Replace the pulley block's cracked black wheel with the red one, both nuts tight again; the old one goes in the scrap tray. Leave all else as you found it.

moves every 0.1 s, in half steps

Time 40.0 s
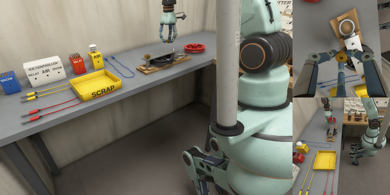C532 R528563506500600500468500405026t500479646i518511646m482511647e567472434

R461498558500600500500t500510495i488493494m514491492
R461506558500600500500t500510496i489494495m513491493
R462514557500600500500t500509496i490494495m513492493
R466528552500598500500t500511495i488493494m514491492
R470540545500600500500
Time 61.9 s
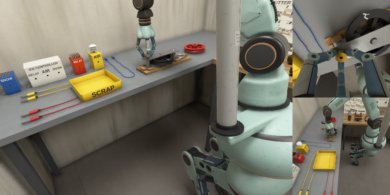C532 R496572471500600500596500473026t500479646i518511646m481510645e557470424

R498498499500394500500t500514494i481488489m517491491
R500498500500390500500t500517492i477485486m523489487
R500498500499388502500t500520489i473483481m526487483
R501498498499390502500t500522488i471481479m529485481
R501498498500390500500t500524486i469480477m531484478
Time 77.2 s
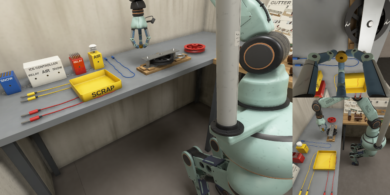C532 R486564493500600499497499400026t500479646i518510646m482511646e549480434

R467540577501584498500t500511495m514492493
R472566564502586501500t500513494i484490491m517491491
R482580543502582501500t500514494i482489490m519490490
R490584525503574500500
R495570511503558500500t500515493i481489489
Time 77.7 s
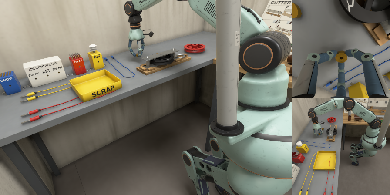C532 R481583506501600500429500429025t500480646i518510646m482511646e540499446

R498552503502540501500
R500534500502520501500
R501524498
R500512500500500500500
hold
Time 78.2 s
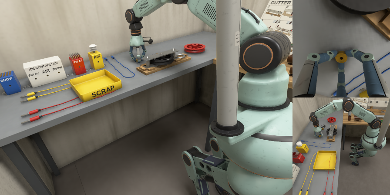C532 R481590506500600500421500439025t500480646i518510646m482511646e539501447

hold
Rt500507497i490494496m510494496
Rt500500501i499500500m501500500
Rt500498500i502501500m498501500
Rt500496500i503502500m497502500
Rt500489500i509505500m491505500
Rt500487500i511506500m489506500
Rt500488500i511506500m488507500
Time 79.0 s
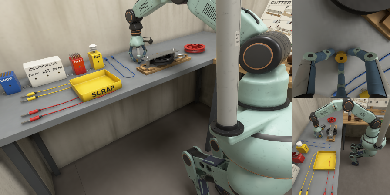C532 R481590506500600500421500439039t500472646i524514646m477514646e539502447

Rt500491500m491505500
Rt500499500
Rt500503501i502501501m496502501
Rm498501501
Rt500513496i484491495m516491495
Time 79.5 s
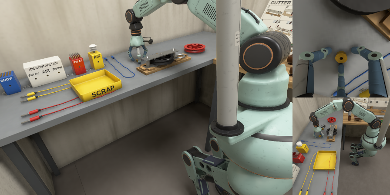C532 R481590506500600500421500439059t500464647i532519646m466519646e539502447

Rt500528488i464479481m537479482
Rt500534482i458476471m543475472
R500490500t500521489i473485480m527484481
R500470500500502500500t500503499i492496497m508496497
R501448498500518500500t500480504i517511505m484511505
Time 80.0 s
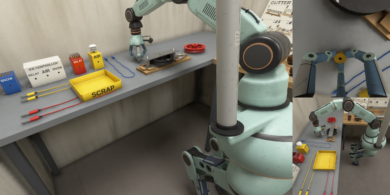C532 R481589506500600500421500439024t500478642i517509641m482509641e539501447

R505430496500546500500t500472504i527517506m474516505
R514418490500570500500t500473503i529518504m472517504
R530418482500580500500t500488500i516509501m485509501
R548430470500584500500t500497500i505503500m495503500
R565452460498586499500t500501500
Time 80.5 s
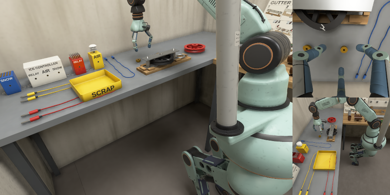C532 R487568502500600501400500498086t500449646i544526647m456526647e546487440

R575472453498586499500
R581490452498584499500
R581502452498582499500
R574508454498578499500
R557514464498564499500
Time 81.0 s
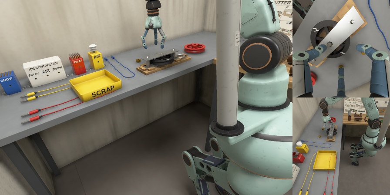C532 R506565490499600500423499564086t500450647i544526647m456526647e562471428

R535522478498542499500
R516522492500522497500
hold
hold
R500500500
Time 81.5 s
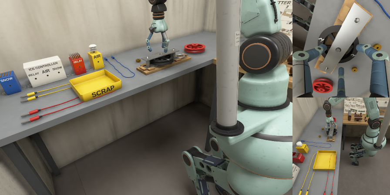C532 R513569486500600500444500583086t500450647i544526647m456526647e564469426

hold
R500508500
R498518499
R498526499
R498530499
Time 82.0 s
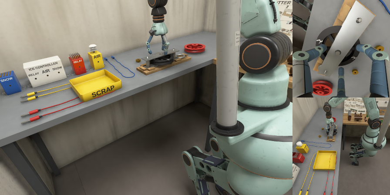C532 R513572486500600500444500583086t500450647i544526647m456526647e563470428

R500528500
R500524500
R500516500
R500508500
Rm501500500
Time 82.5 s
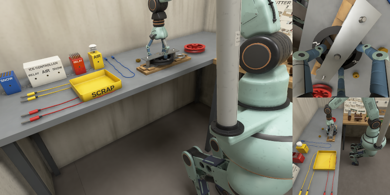C532 R513577486500600500444500583086t500450647i544525647m456525646e562471429

Ri499500500
Rt500512500i490494500m511494500
hold
Rt500512500i490494500m511494500
Rt500501500i499500500m501500500
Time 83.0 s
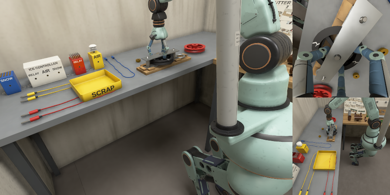C532 R513578486500600500444500583064t500460647i535520647m466520647e562471429

Rt500503499i498499499m502498499
Rt500506498i495497498m505496498
R500494500
R499484502t500509499i493495499m507495499
R499476502
R500472500
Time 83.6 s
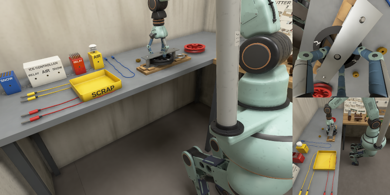C532 R513575486500600500444500583059t500460647i531520646m469519646e562471428

R500470500i496496499
R500464500
R500470500
hold
R500496500
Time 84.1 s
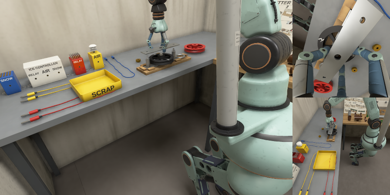C532 R513569486500600500444500583058t500461647i531520646m470520646e564469426

hold
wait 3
R501498498
hold
hold
hold
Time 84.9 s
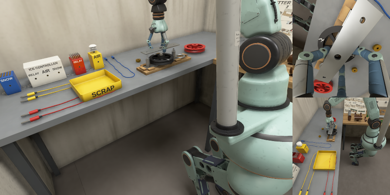C532 R513569486500600500444500583058t500461647i531520646m470520646e564469426

R490494517
R480490539
R467494560
R459496576
R454502585
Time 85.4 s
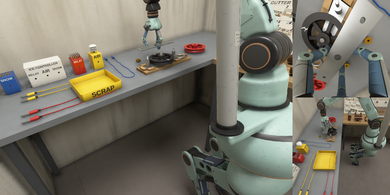C532 R505568501501600500444501583058t500461647i531520646m470520646e558476435

R453508587
R457528578
R464550568
R477566547
R486572527
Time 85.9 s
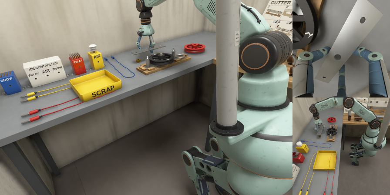C532 R496580518501600499444501583058t500461647i531520646m470520646e547498450

R493556510
R498538503500500503500
R500524500
R500518500
hold
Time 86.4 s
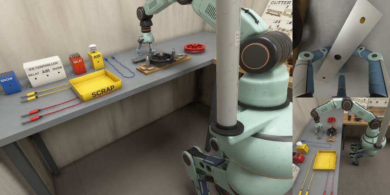C532 R495590519500600500444500583057t500462647i530520646m471520646e545502453

R501502498
Rt500504499i500497500m500498500
Rt500497500i506500501m494501501
R500496500t500493500i509503501m490503501
Rt500496500i507501501m492502501
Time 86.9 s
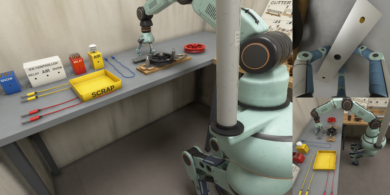C532 R495589519500600500444500583068t500457647i536522647m464521647e546502453

Rt500490499i510505500m490505500
Rt500493500i507504500
Rt500495500i505503500
hold
R500498500
hold
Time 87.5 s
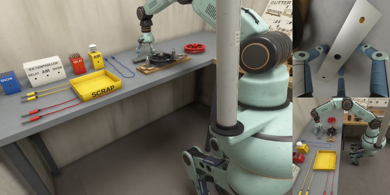C532 R495589519500600500444500583085t500450647i544525647m456525647e546502453

hold
hold
R500482500t500512500i490494500m510494500
R498460499
R502438494t500503500i498499500m502499500
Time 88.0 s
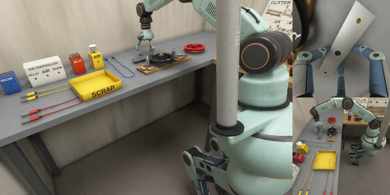C532 R495583519500600500444500583066t500460647i536521647m464521647e546501452

R506426487t500512497i485491496m515491496
R516424470t500503500i497498500m503498500
R526430452t500514496i483490495m517490495
R536450435t500497501i503502501m496502501
R541474424
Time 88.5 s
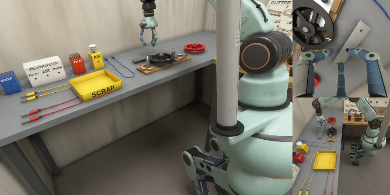C532 R502566507499600500444499583048t500467645i527516645m473516645e553485442

R546490417
R546498417i504502501m497502501
R544504421
R537508431
R526516452
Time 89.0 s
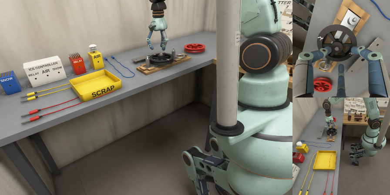C532 R513567486499600500444499583059t500463647i533519647m467519646e564469426

R516520474
R507514490
hold
hold
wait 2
R500512500501500498500
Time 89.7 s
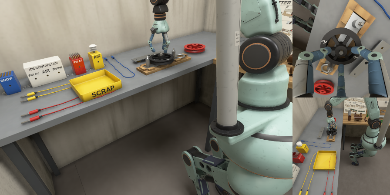C532 R515569484499600500444500583059t500463647i533519647m467519647e565468425

R500524500
R499530502
R500528500
R500526500
R500522500
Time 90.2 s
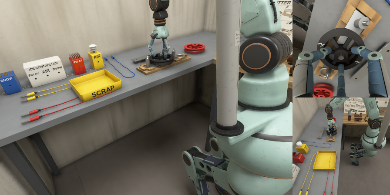C532 R515576484500600500444500583059t500463647i533519647m467519647e563470427

R500512500
hold
hold
R500500500t500512500i490494500m510494500
hold
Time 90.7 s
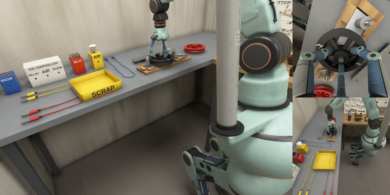C532 R515578484500600500444500583048t500469647i528516647m472516647e563470428

Rt500512500i489494500m511494500
Rt500504499i495497499m505497499
Rt500511495i486492493m514492493
Rt500521490i476486485m525485485
Rt500526487i471483481m530482480
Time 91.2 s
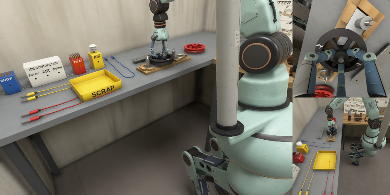C532 R515578484500600500444500583034t500475646i521512645m478513646e563470428

Rt500522489i474486484m527484483
Rt500517493i481490490m521487489
hold
R500488500
R500472500i480490490
R500460500t500518491i479489488m522485487
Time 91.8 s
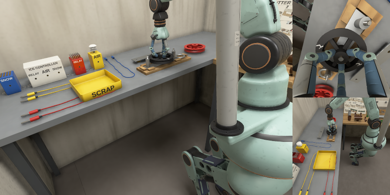C532 R515576484500600500444500583034t500475646i521512645m478513646e563469427

R500452500
R500452500t500521490i476487487m525483485
R500452500t500523489i473486484m528482482
R500456500t500524487i472485482m529481480
R500458500
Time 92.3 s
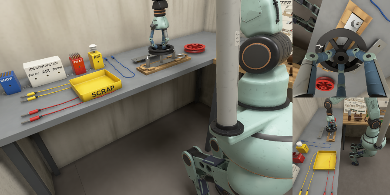C532 R515565484500600500444500583033t500475646i521512645m478513646e566467423

R500468500t500524488
hold
R500494500
hold
hold
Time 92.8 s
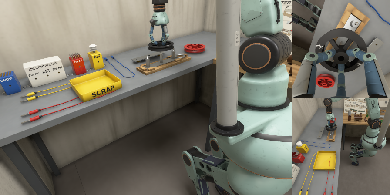C532 R515560484500600500444500583033t500476645i521512645m478513646e567466422

R486488488503496502500
R466480476507492507500
R441480458514488512500
R426488445519484518500
R416494438523480523500
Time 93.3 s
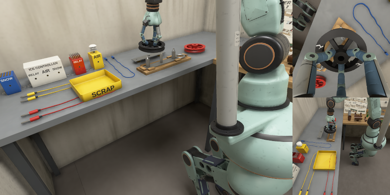C532 R500557474489599512436484575033t500476645i521512645m478513646e569463416

R413498439522480525500
R413498439519482525500
R413498439516482526500
R412498441512480521500i472486483m529480480
R412498441505480511500
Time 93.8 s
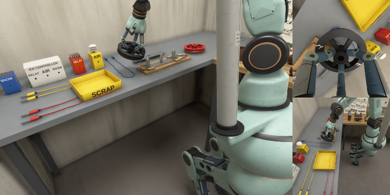C532 R476557458466592522430460559033t500476645i520512645m478513646e568461411

R409498441498480499500
R409498441494480491500
R407496441489480480500
R410496444487480474500
R407500444486482471500
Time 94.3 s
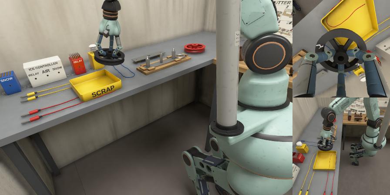C532 R451557441480598508414478547033t500476645i520512645m477513646e547471413

R410508444488482469500
R419526448490482473500
R434542458492482477500
R460544477495488487500
R486538492500494497500i474485483m530480479
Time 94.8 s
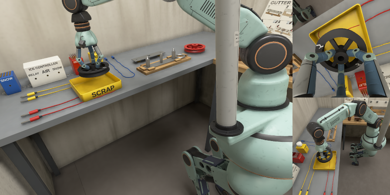C532 R434567430501600500406501535033t500476645i520512645m477513646e519495412

R498518499502496501500
R500504500
hold
hold
hold
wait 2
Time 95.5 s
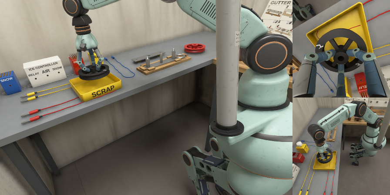C532 R434569430500600500406500534033t500476645i520512645m477513646e519496412

R502494501
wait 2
R500498500
hold
R496508495
R491526489
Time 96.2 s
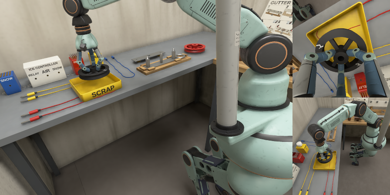C532 R434569430500600500406500534033t500476645i520512645m477513646e518496412

R489544488
R495552494499500502500
R500546500
R502532501i473486484m530479479
R500518500
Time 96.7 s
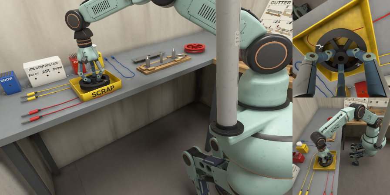C532 R433581429500600500406500534033t500476645i520512645m477513646e516500412

hold
hold
hold
R500504500t500512495i486492494m516489492
Rt500501500i499500500m501500500
Rt500498500i502501500m498501500
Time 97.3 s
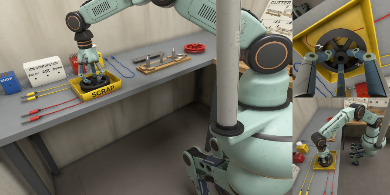C532 R433582429499600500406499534034t500475646i521512645m477513646e516500412

Rt500496500i503502500m497502500
Rt500490500i510505500m492505500
Rt500489500i511506500m491505500
Ri508505501m494504501
Rt500497501
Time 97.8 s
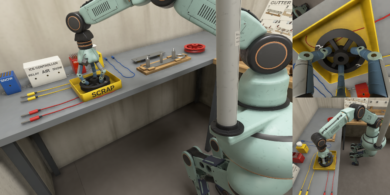C532 R433583429499600500406500534056t500464646i531518646m468518646e516500412

R500486500
R500462500500502500500
R507436505500506503500
R516418512503512507500
R536416525506518516500
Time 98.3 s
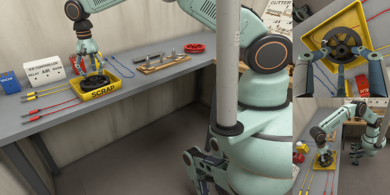C532 R433573429498600500407498537060t500462647i533519647m467519647e520494412

R559430544508520527500
R579454558511520532500
R588480562511518532500
R590496563511518530500
R590502563512520525500
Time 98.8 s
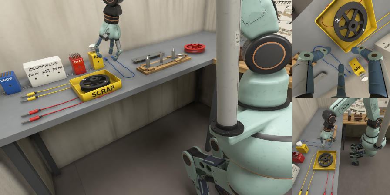C532 R454560445469594513421467553060t500462647i533519647m467519647e550469413

R589502565510518517500
R586500566505518506500
R588500567502520501500
R586502566501520498500
R588500567501520496500
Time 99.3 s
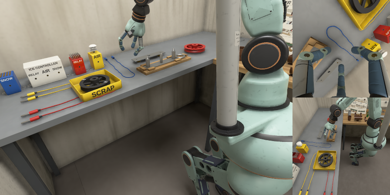C532 R478560464465591523435458564060t500462647i533519647m467519647e567462412

R585500567501520496500
R586500568501520496500
R586500566501520498500
R588500567501520498500
R588500567502520497500
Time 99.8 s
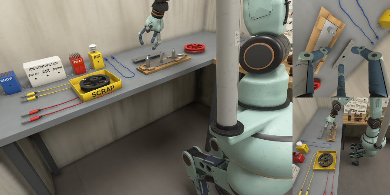C532 R500560481471591529446459574060t500462647i533519647m467519647e575460412

R586500566502520497500
R585500567502520497500
R586500568502520497500
R588500567502520497500
R586500566502520497500
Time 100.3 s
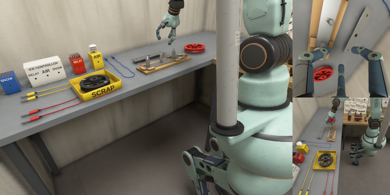C532 R526560501479591535461459583060t500462647i533519647m467519647e577460414

R585500567502520497500
R586500568498520496500
R588500569492520494500
R586500568483518493500
R585500570474520492500
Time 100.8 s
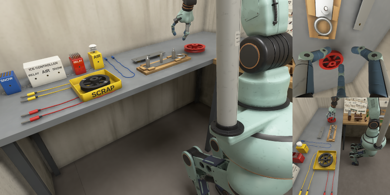C532 R550560520489594532476466591060t500462647i533519647m467519647e578464424

R585504570470520491500
R585508570467518491500
R577524564469518493500
R564550552473518493500
R542562534481516496500
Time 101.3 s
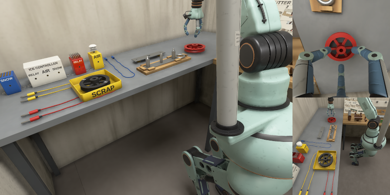C532 R572565537499600504491496600060t500462647i533519647m467519647e581482451

R520556517491510499500
R507536505498506499500
R500516500
hold
hold
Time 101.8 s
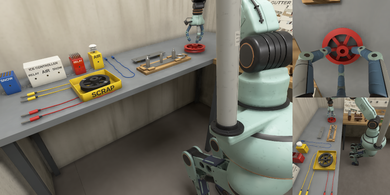C532 R575574539500600499497501600060t500462647i533519647m467519647e581488456

hold
R499512504
R498524506
R498530506
R499530502
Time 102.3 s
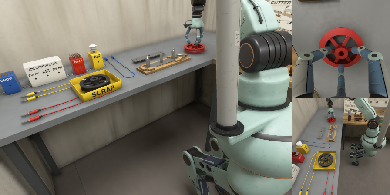C532 R575579540500600499497501600060t500462647i533519647m467519647e581490458

R500528500
R500522500
R500514500
R500504500
hold
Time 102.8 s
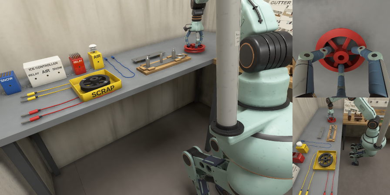C532 R575583540500600500497500600060t500462647i533519647m467519647e581491459

Rt500507500i495497500m506497500
Rt500513500i490494500m511493500
Rt500513500i490494500m511493500
Rt500506500i490494500m506497500
Rt500501500i495497500m505497500
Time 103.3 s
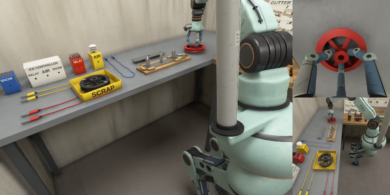C532 R575583540500600500497500600037t500474647i522513647m477513648e581491459

Rt500503499i499499500m503498499
Rt500513495i488493494m515491493
Rt500523490i476486486m526485485
Rt500521490i478487487m524486486
Rt500520491i478487487
R500496500
